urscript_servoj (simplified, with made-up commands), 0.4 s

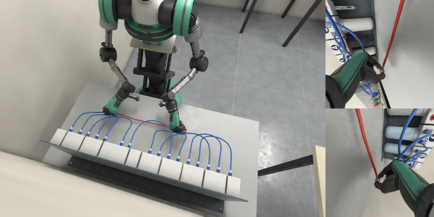R joints 27 12 -48 93 -36 -91 14, 513 -157 60, 11 -79 -60, 99 15 -2, 2, tips 16 34 125, 16 58 126, 7 45 62, -10 42 56, -22 42 51. L joints 11 25 -21 103 -28 -71 -1, 519 336 58, 13 79 -60, -98 18 3, 2, tips 17 -35 125, 17 -59 127, 7 -45 63, -10 -43 56, -22 -42 51. Torso joints 303. Base. Camera 876 329 1022, -43 -14 -89, -26 96 -2
right: servoj([0.4646, 0.2135, -0.8315, 1.6208, -0.6200, -1.5953, 0.2367])
right: rq_move(249)
right: set_thumb([0.016, 0.034, 0.125])
right: set_index([0.016, 0.058, 0.126])
right: set_middle([0.007, 0.045, 0.062])
right: set_ring([-0.010, 0.042, 0.056])
right: set_little([-0.022, 0.042, 0.051])
left: servoj([0.1883, 0.4304, -0.3617, 1.7999, -0.4850, -1.2416, -0.0181])
left: rq_move(249)
left: set_thumb([0.017, -0.035, 0.125])
left: set_index([0.017, -0.059, 0.127])
left: set_middle([0.007, -0.045, 0.063])
left: set_ring([-0.010, -0.043, 0.056])
left: set_little([-0.022, -0.042, 0.051])
set_torso([0.303])
set_base([0.000, 0.000, 0.0000])

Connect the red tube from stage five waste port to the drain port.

right: servoj([0.3444, 0.3432, -0.8629, 1.9741, -0.5918, -1.6453, 0.1198])
right: rq_move(255)
right: set_thumb([0.018, 0.064, 0.112])
right: set_index([0.021, 0.029, 0.112])
right: set_middle([0.006, 0.045, 0.062])
right: set_ring([-0.011, 0.043, 0.056])
left: servoj([-0.0213, 0.5931, -0.2956, 2.1294, -0.3424, -1.2570, -0.0892])
left: rq_move(255)
left: set_thumb([0.019, -0.065, 0.112])
left: set_index([0.022, -0.027, 0.112])
left: set_ring([-0.010, -0.044, 0.055])
set_base([0.000, 0.000, -0.0001])
